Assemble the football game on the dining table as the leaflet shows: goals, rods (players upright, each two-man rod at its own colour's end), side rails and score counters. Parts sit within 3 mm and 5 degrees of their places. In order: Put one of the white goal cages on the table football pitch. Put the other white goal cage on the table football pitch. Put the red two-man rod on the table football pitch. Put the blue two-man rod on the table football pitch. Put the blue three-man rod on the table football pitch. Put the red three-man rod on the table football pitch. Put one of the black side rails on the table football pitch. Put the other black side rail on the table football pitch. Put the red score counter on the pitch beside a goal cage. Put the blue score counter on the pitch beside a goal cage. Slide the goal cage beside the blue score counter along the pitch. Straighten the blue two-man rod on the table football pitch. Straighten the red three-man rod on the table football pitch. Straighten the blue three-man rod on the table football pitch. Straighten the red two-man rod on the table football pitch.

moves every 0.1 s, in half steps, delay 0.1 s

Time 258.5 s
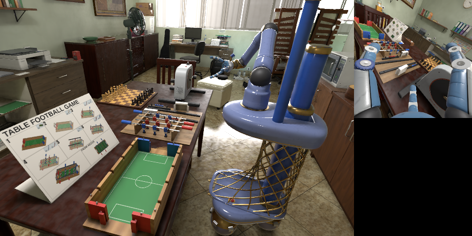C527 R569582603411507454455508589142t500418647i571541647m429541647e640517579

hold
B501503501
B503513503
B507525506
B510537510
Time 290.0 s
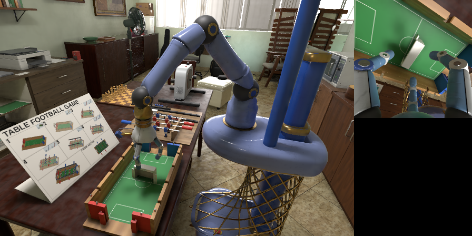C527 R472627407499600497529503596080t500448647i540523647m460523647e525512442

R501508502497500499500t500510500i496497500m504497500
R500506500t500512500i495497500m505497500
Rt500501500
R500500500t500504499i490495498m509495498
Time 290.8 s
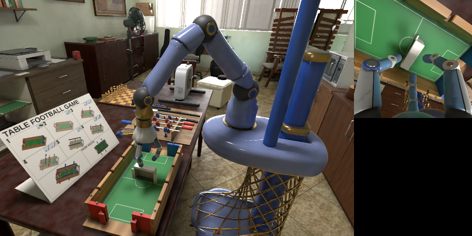C527 R472629407499600495530505595051t500464646i528516646m472516646e524512444

R502532499
R502536499
R500532500t500501500m499500500
R501524502
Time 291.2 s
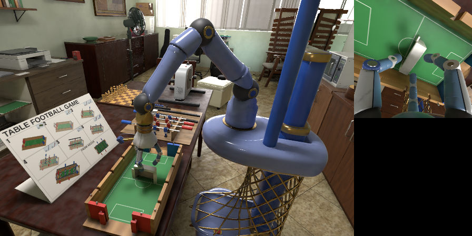C527 R472636407499600495530505595054t500465646i530517647m470518647e521515442

R500514500
R500506500
hold
hold
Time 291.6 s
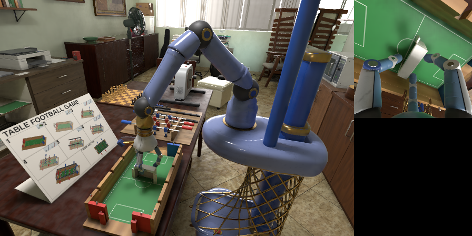C527 R472638407499600495530505595054t500465647i530517647m470517647e520516442

hold
Rt500505500i495497500m505497500
Rt500511500i490494500m510494500
Rt500512500i489494500m511494500
Rt500502500i496498499m504498499
Rt500505497i492495496m507495496
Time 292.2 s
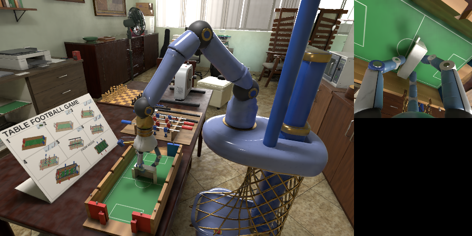C527 R472638407499600495530505595036t500474647i522513647m477513647e520516442

R499500503t500510495i488492493m512492493
R499488503t500512495i487491493m513492493
R500468500t500512496m511492495
R502440499i492493496
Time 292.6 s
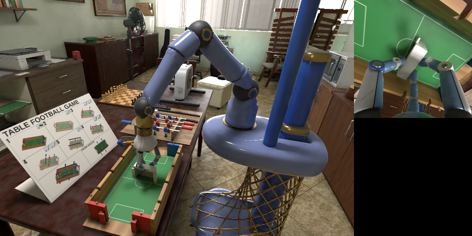C527 R472637408499600495530505595026t500474646i515511644m485511643e521516442

R500416500i494493497m505493497
R501406502m505493497e537462524
R501410502e534466523
R500428500
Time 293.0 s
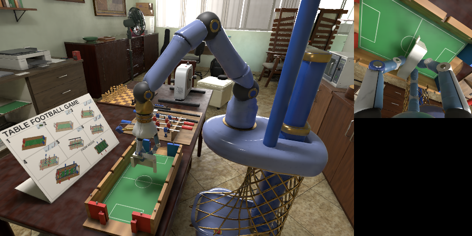C527 R472621407498600495530506595023t500474646i512511643m487511643e528508446

R500448500
R500472500
R500488500
hold
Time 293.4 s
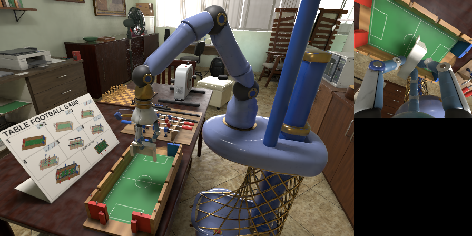C527 R472609408498600495530505595023t500474646i512511643m488511643e533504448

hold
hold
B500503500
B500512500
R499500498 B500523500
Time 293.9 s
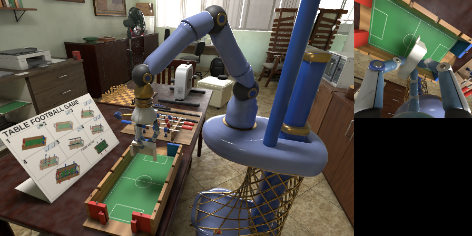C527 R472609407499600495530505595023t500474646i512511643m488511643e532504447

B500531500
B500533500
B500530500
B500521500
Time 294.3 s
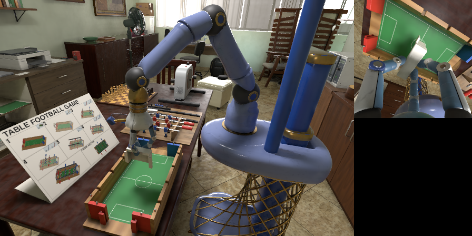C527 R469609394499600495530505595023t500474646i512511643m488511643e528504433

B500511500
hold
hold
hold
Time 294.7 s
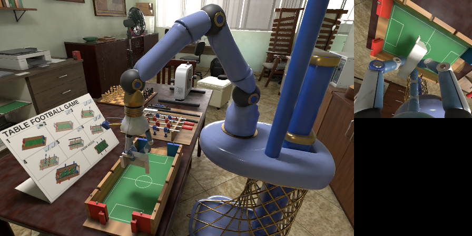C527 R467609390499600495530505595023t500474646i512511643m488511643e528504431

hold
hold
R499500494500486500500
R497500486500472500500
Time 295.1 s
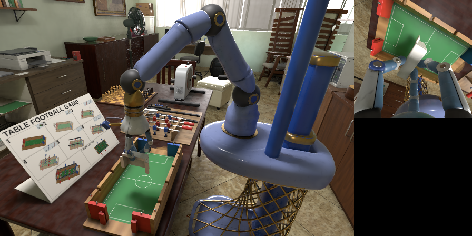C527 R467609390499600495530505595023t500474646i512511643m488511643e528504431

R494498479502456499500
R493498474502444499500
R493500470501436497500
R492500471499436498500
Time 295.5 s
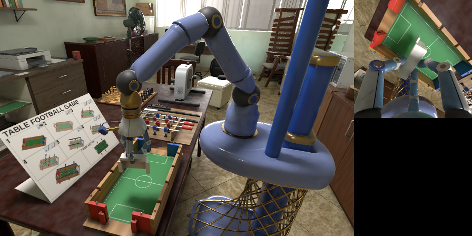C527 R467609386501600496500504600023t500474646i512511643m488511643e525507430

R491500469499436498500
R493498468502434499500
R494498467502434499500
R493500470499436498500
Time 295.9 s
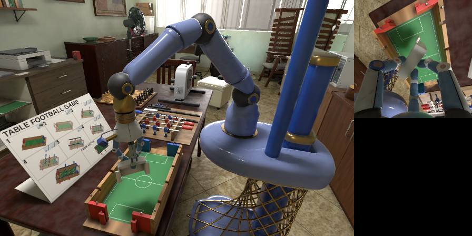C527 R465609380504600498453504588023t500474646i512511643m488511643e519511428

R492500471499436498500
R493500468502434499500
R494500467502434499500e477530487
R493500470502436499500e478530489
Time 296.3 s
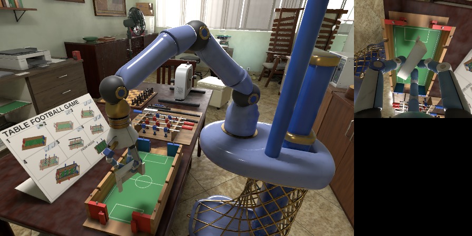C527 R464609373506600500418505556023t500474646i512511643m488511643e515517426

R492498471500436500500
R494498467500436500500
R494500467503434501500
R493500468503434501500
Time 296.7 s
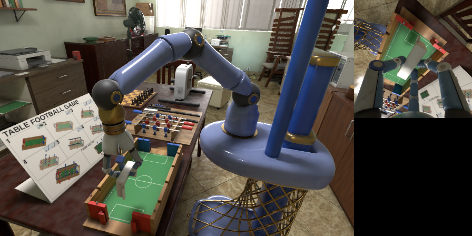C527 R462609366505600504401505512023t500474646i512511643m488511643e511523422

R493500470501436502500
R495500469501436502500
R495500469501434502500
R494498467503434501500
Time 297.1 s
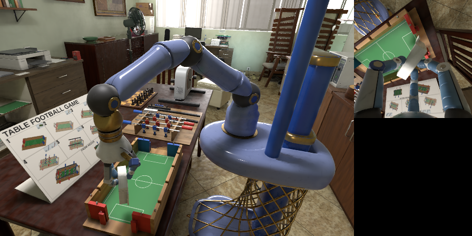C527 R460609359501600507409504459023t500474646i512511643m488511643e509529416

R493498470503434501500
R493500470501436502500i495492496
R493500470501436502500
R493500470501436502500
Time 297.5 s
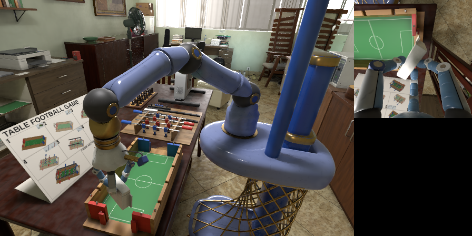C527 R459609352497600508438504421023t500474646i512511643m488511643e508533412

R496506471501442502500
R495514478501452502500
R498522487501470502500e491518496
R499524494500486500500
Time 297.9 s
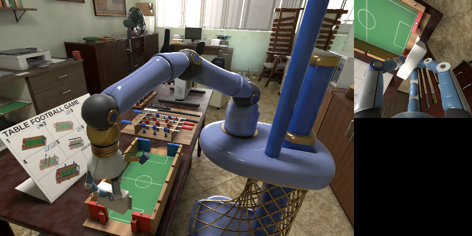C527 R458611347494600507470505405023t500474646i512511643m488511643e508536409

R499520498
R500510500
R501504502
R501502502
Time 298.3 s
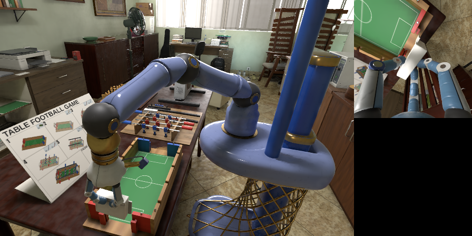C527 R458615346493600507477505403023t500474646i512511643m488511643e507539409

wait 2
R500498500
hold
R500502500502500499500
R500514500506500499500
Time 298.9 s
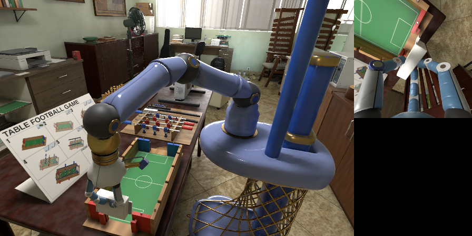C527 R458615346493600507476505403023t500474646i512511643m488511643e507539409

R500526500510500497500
R499532503
R500530504
R501522506
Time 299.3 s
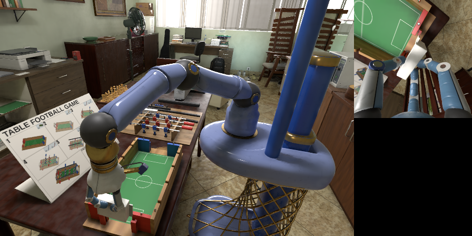C527 R458620347495599512476510403023t500474646i512511643m488511643e507543406

R504514507
R501508506
R501506506
R500510504
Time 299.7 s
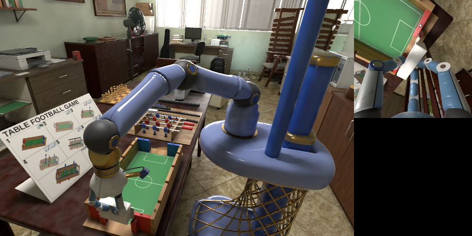C527 R458624348495599512476510403023t500474646i512511643m488511643e506543407

R501512502
R504510498502500499500
R506506499
R503506501500500496500
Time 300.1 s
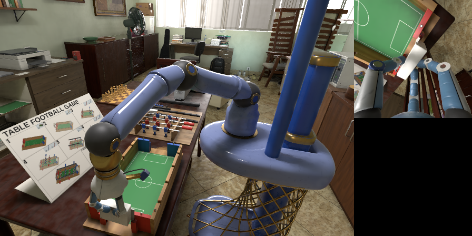C527 R458626348495599512476511403023t500474646i512511643m488511643e506544407

R496506502497500490500
R495508503496500488500
R495508503497500490500
R495508503
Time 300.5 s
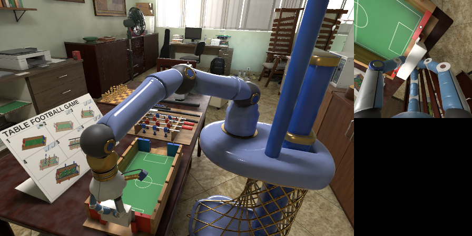C527 R458628348501599510477510403023t500474646i512511643m488511643e504549406

R494508501
R496506500499500498500
R500504500
hold
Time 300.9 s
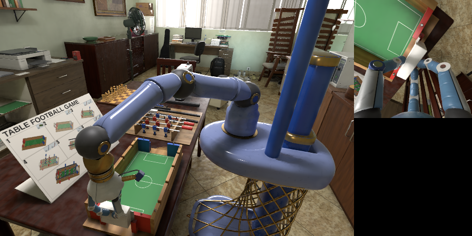C527 R457629349503599510477510403023t500474646i512511643m488511643e504551406

hold
hold
R500514500
R500528500
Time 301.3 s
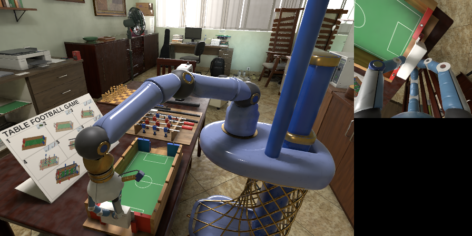C527 R457631349503599510477510403023t500474646i512511643m488511643e504551406

R500536500502500499500
R500534500
R500528500
R501520502
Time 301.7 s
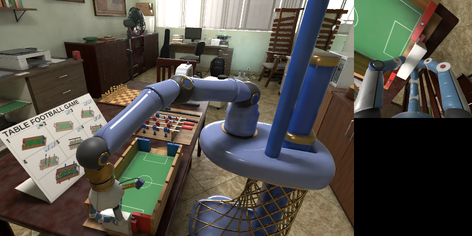C527 R457638349504599511477511403023t500474646i512511643m488511643e503555404

R501510502
hold
R500502500
hold
Ri496494497m504494497
Rt500507497i501497499m499497499
R500500500t500497499i511503502m489503502
Rt500491500i518507504m482507504
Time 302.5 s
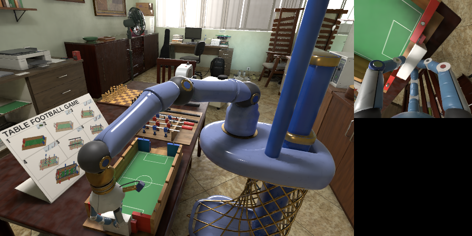C527 R457639349504599511477511403023t500474646i512511643m488511643e503556404

Rt500490501i519507504m481507504
hold
Rt500498500i505501500m495502500
R501494502t500503500i498498500m502498500
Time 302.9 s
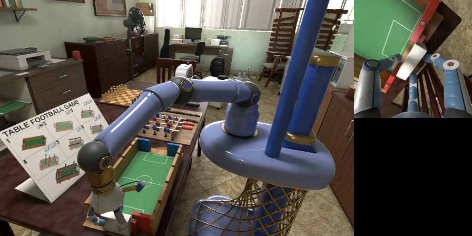C527 R457639348504599511477511403055t500464647i530518647m469518647e503556404

R501472502t500504499i495497499m505497499
R499444503t500502500i498499500m502499500
R501416515t500503499i497498499m503498499
R500404536499500503500t500507499i492496498m508495498
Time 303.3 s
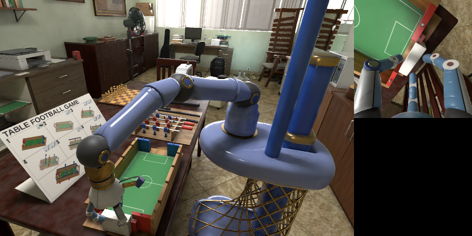C527 R457633349504599510477511403050t500467646i528516646m472516646e504552405

R503430575497498508500t500501500i498499500m502499500e496406588
R505468610497498511500t500498501i502502501m498501501
R504492631497500511500
R506498634497500511500
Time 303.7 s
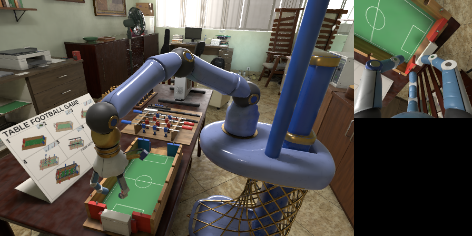C527 R457619366497600508478507403045t500469646i526515646m474515646e505529428

R505500632497500513500
R506500634497500513500i501500500
R505500632497500513500e542446586
R505500632497498511500
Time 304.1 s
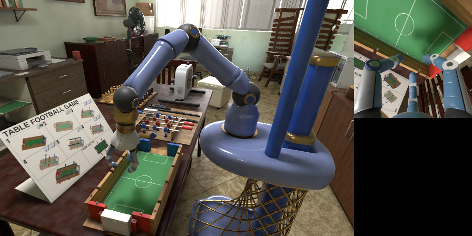C527 R458619391488599505477503403048t500468647i528516646m472516647e511517443

R506500630498498510500
R506500630498500510500
R506500630497500508500
R504500631498500505500
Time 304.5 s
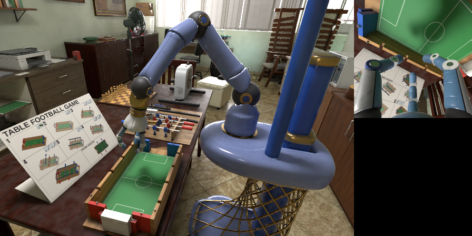C527 R459619418479598503478498402048t500468647i528516646m472516647e522508459

R504500631500500504500
R503500629499500503500e536496567
R504500631e533504573
R502500631501500497500
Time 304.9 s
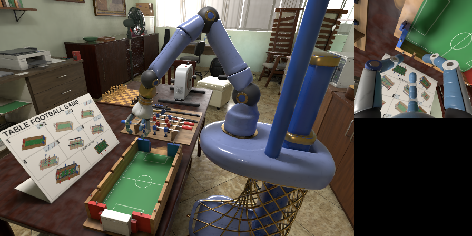C527 R459619449475597501479495402048t500468647i528516646m472516647e533505476

R501500630502500495500
R501500630501500493500
R501500630502500490500
R503498629503500489500
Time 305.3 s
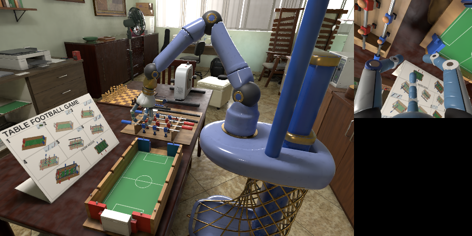C527 R460619474478598501479496402048t500468647i528516646m472516647e537508487

R503498629503500489500
R501500630503502487500e507542553
R500500628504502487500e501546549
R501500630504500487500
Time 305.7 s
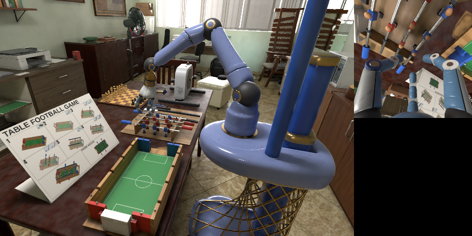C527 R461619501486599502479499402048t500468647i528516646m472516647e540515499

R501498630503500487500
R500502626503500489500
R500516619505500488500
R501532603504500491500
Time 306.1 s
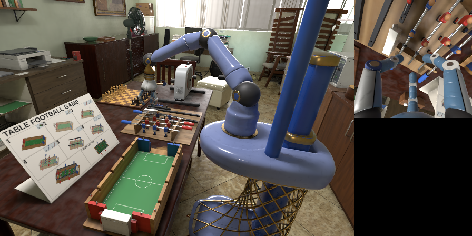C527 R461619529496600503479502402048t500468647i528516646m472516647e538526508

R499544568504502494500
R499548532
R497536508
R498520501
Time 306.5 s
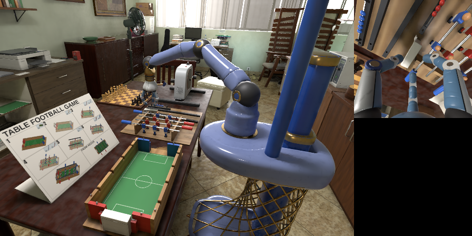C527 R462627544501600504478504402048t500468647i528516646m472516647e532538512

R498510501
hold
R499502498
hold
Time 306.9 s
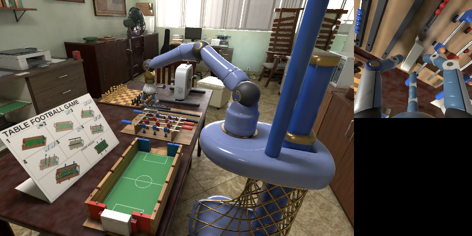C527 R461631545501600505478505403048t500468647i528516646m472516647e532539512

hold
hold
R501516497
R501532497499500498500
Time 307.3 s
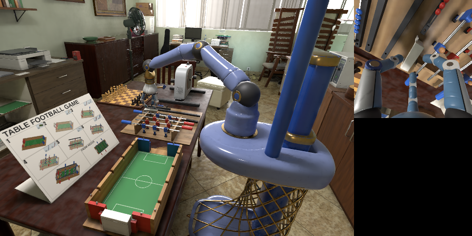C527 R462632544501600505478505403048t500468647i528516646m472516647e532540513

R501538497
R499532498
R499524498
R500514500
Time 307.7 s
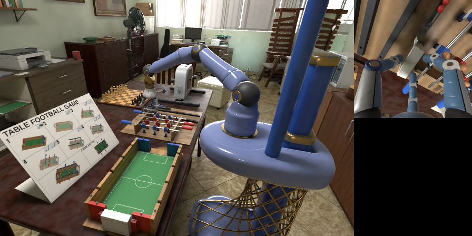C527 R462639544502600504478505403048t500468647i528516646m472516647e530543513

R501506502
hold
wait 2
Rt500506500i495497500m505497500
Rt500511500i491495500m509495500
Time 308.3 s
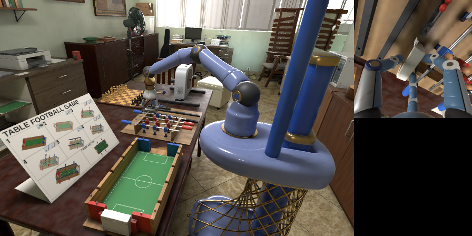C527 R462640544502600505478505403048t500468647i528516646m472516647e530544513

Rt500503499i497498499m504498499
Rt500505498i492496497m508495497
Rt500509495i489493494m514492493
Rt500511496i488492495m515492494
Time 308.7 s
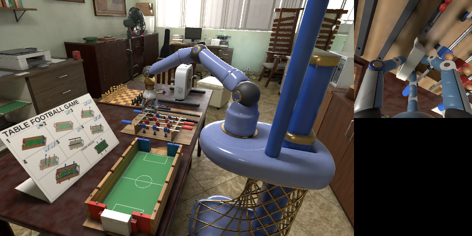C527 R462640544502600505478505403035t500474646i521513645m477512646e530544513

R502484499t500512495i492492496
R502458499i496492498e513482500
R501424497m509494496
R502392499t500509497i502495500m499495499
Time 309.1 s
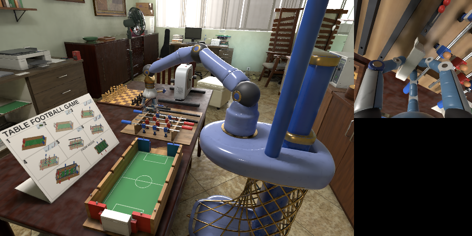C527 R462634544502600505478505403027t500475646i516512644m485512644e532540513

R503384489500510500500t500508498i496496498m502495498
R508398471500528500500t500509497i493495497m504494497
R510432454500548500500t500511496i492494496m506493496
R513468442500560500500i493493496m507493496
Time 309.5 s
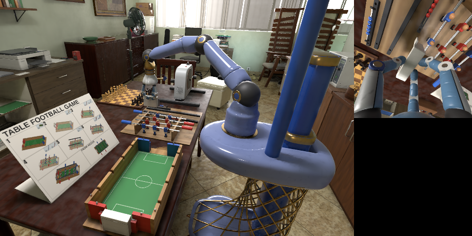C527 R463612540502600505465505406027t500474646i515512644m485512644e535527507

R513492437500566500500t500513495i493492496m508492496
R513500437503568501500e505464470
R515500436503568501500
R515500436500568500500
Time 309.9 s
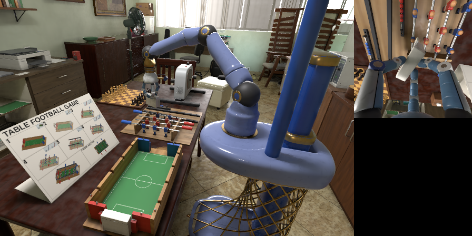C527 R465610527503600506425506434024t500474646i513511643m487511643e537518500

R514500435498568501500
R514500435500568500500
R515498436500568500500
R515498436501568502500
